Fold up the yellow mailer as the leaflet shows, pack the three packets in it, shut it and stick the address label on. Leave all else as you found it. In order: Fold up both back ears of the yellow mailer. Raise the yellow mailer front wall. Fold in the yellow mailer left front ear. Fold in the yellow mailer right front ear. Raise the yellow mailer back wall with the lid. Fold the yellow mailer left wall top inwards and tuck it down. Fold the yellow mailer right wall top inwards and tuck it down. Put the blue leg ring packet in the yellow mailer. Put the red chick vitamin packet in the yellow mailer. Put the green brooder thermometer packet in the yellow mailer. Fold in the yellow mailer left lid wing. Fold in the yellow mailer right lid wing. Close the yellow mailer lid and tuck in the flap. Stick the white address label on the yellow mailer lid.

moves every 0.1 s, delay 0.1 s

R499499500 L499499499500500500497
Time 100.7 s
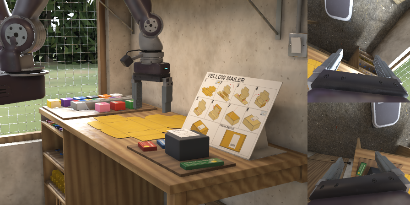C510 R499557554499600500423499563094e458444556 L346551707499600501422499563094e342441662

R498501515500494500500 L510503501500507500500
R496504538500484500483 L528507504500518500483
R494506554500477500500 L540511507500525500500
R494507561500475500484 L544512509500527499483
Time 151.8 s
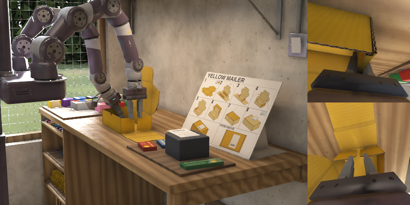C510 R480598719500600500410500457032e455479698 L462608771545586522456500590014e419492754

L499518502
hold
hold
hold
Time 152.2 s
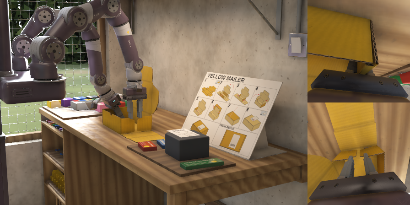C510 R480598719500600500410500457031e455480698 L462610770545587522456500590014e420494754

R498500498 L500505502
R499488494499500501496 L499501503
R506484479500502501500 L495499506501498499500
R512485465500506500493 L491499508501496499500
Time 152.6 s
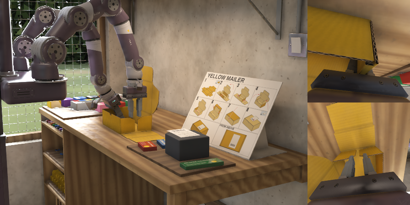C510 R480596717499600499410499457027e454478697 L462610771544587521456500590014e420493754

R510492467500511499500 L491499507501496499500
R507497479500514499500 L494500504
R506500486499516499500 L495500504
R506501488499517499493 L496501504
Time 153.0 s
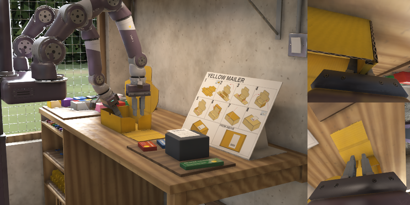C510 R484593706500600500405500470020e456473689 L459610773543587524452500588014e419493755

R506502488499517499500 L497502503
R506503488500517499500 L498503501
R507504489500517499500 L499504500
R507504490499516499495 L499505500
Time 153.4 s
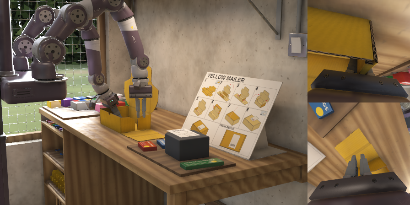C510 R487594700501600499400501497013e458474686 L459610774543587523452500588014e419493756

R506505490499516499500 L499506500
R507506490499517499500 L499508500
R507506491500517499500 L498509500
R508506491500517499494 L498510500
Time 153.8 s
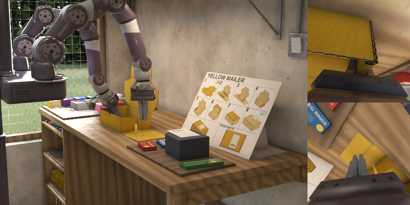C510 R490596696502600498402502521006e460476684 L459610774543587524452500588014e419493756

R508507491500517498500
R508507492499516498500
R508506492499516499500
R507506492500516499500
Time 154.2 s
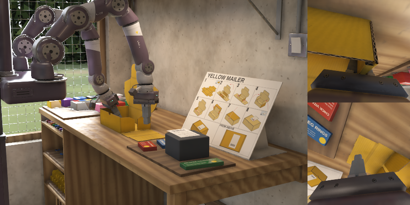C510 R494599692503600497410504544000e463479682 L459610774542587523452500588014e419493756

R507507492500516499500
R507508492499517499500
R507508492499517499500
R508509492500517499500
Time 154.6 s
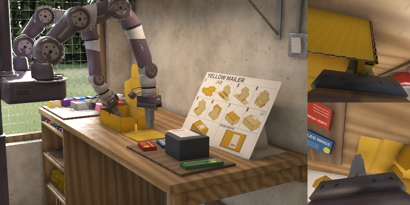C510 R497602689503600495424505564000e466482681 L459610774542587523452500588014e419493756

R510516489500519499500
R512523487500520498500
R508523491499514498500
R503517497
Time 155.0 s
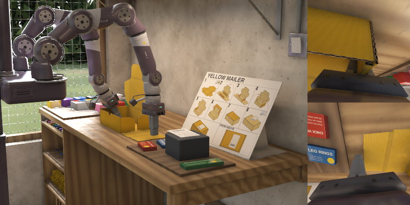C510 R501610684503600495444506582000e470489678 L459610774542588523452500588014e419493756

R500511501
R499508501
R499506501
R499505501
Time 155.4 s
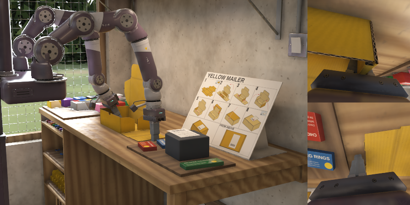C510 R501615684503600494445507583000e472494679 L459610774542588523452500588014e419493756

R499506501
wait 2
R499505503 L499510500
R499504506 L499511500
R498504508501499500500
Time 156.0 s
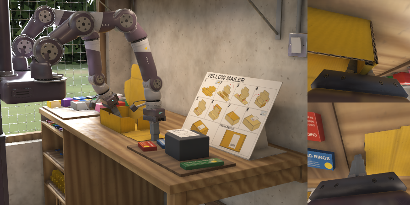C510 R501615684504600493445508583000e472494679 L459610774542588524452500588014e419493756

R498503510
R498502511
R498502510
R498502507
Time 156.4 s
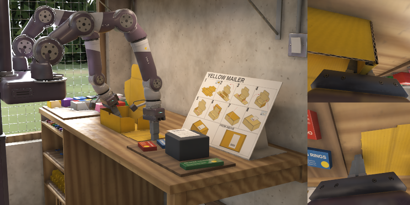C510 R501615686504600494444507583000e472494680 L459610774542588523452500588014e419494756

hold
hold
R499501503
R500501502
R500498502501499499500
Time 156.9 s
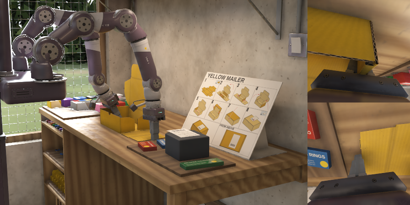C510 R501615687504600494444507583000e471494681 L459610774542588523452500588014e419494756

R500495503503499496500
R499493504507499494500
R498493504509499493500
R498493503508499491500
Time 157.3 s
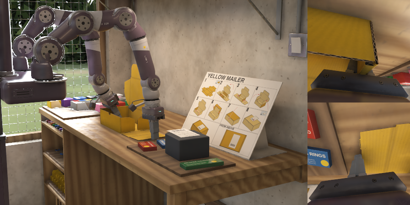C510 R501613687508600498444506583000e471492680 L459610774542588523452500588014e419493756

R498492503506500489500
R498491504505500488500
R497490506506500489500
R496489507507504490500
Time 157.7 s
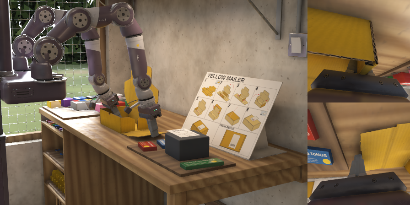C510 R501610687524597508445507583000e469488677 L459611774542588523452500588014e419493756

R495487508508508492500
R494485509508511495500
R494483510507510499500
R493482511505506500500
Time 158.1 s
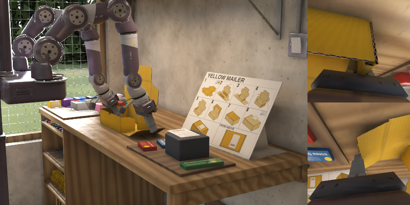C510 R500606689536592513453505588000e466484677 L459611774542588523452500588014e419493756

R494482511502501500500
R495488508
hold
R499500502
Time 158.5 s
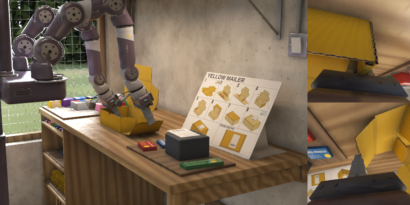C510 R498598692538591516459501591000e461478678 L459611774542588523452500588014e419493756

hold
R499498503
R496488506501500499500
R493477511502499497500
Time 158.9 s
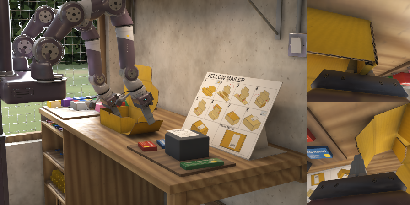C510 R498598693537591516459501591000e461478678 L459611774542588523452500588014e419493756

R491474518503498497500
R491478524503497497500
R492481527503496497500 L499510501
R492483529504496498510
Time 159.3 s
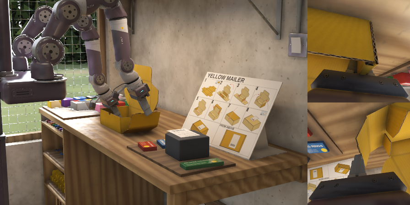C510 R495589699541589520457500590000e454470680 L459611774542588523452500588014e419494756

R492485531505496499509
R492489531505497499522
R494492528506498500500
R495495524506498500527
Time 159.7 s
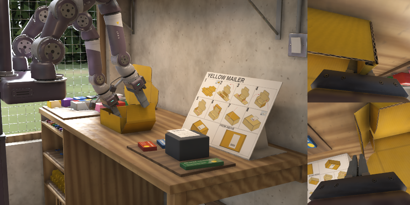C510 R492583709542587526453496588008e448467684 L459611774542588523452500588014e419493756

R497499519504499500500
R497502515503500501519
R498505512
R498507510502500501518
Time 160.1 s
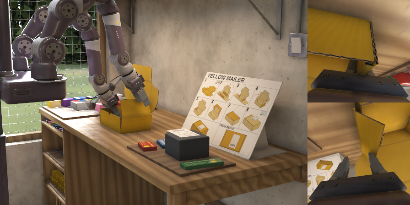C510 R490582718541585532452491587058e447467687 L459611774542588523452500588014e419493756

R498511508501500501500
R497514508500500502513
R496520508
R496523508500500501487
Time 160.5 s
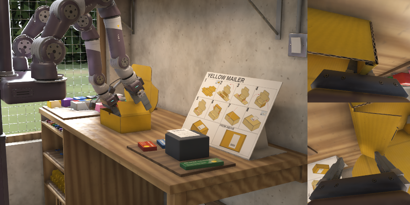C510 R489586722539586534452488587093e449471690 L459611774542588523452500588014e419493756

R495524509
R494521510499500500482
R494515510498500499500
R494512509497500499483
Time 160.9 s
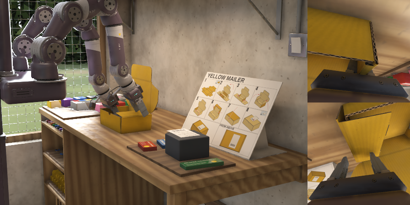C510 R487594725539586534452487587066e451478696 L459611774542588523452500588014e419493756

R496516506495500498500
R499524502493500497493
R500529498493500497500
R501501501500500500500 L500500501500500500500
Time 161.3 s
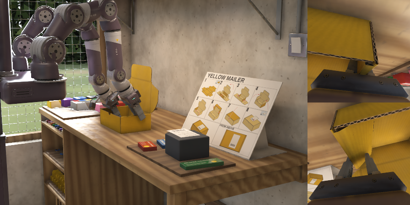C510 R485600728541586529452493588039e450482701 L458611774542588523452500588014e419493756

hold
hold
hold
hold
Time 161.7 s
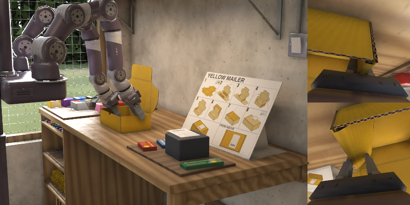C510 R486600729541586529452493588039e450482701 L459611774541589522452500588014e419493757

R499503501499500499512 L500502500
R499507502498500498508 L500504500
R501510499497500498500 L500507500
R502511495496500498491 L500508500
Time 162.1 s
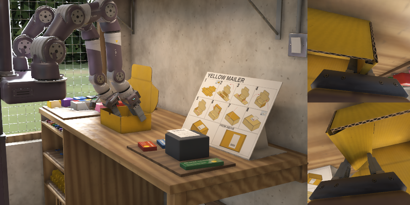C510 R485601729542586528452495588051e450484702 L459611774541589522452500588014e419493757

R503511495 L500509500
R501513497498499499500
R500513499498500499500
R499512500499500500495
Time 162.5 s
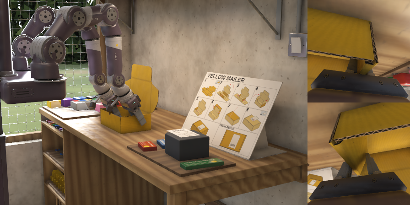C510 R486607727544586525452499588042e451488704 L459611774541589522452500588014e419493757

R500507500
R501503498500500500489
R502500497
R503499496499500499490
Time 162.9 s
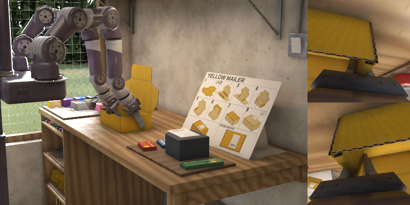C510 R486609727544586525452498588029e452491705 L459611774541589522452500588014e419493757

R503498495498500499490
R503499495497500499490
R503499496498501499490
R502498497498501499491
